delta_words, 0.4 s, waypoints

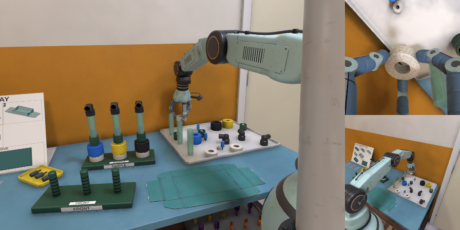R 36 319 1061, -5 98 17, -74 8 -66, 45, tips 0 -30 146, 26 15 146, -28 16 146. Base. Camera 406, -1 28 96, 100 3 0

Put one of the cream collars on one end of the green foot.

R right 2 up 108 near 92 cw 11 close 15t500511496i487492495m514491495 B500500500
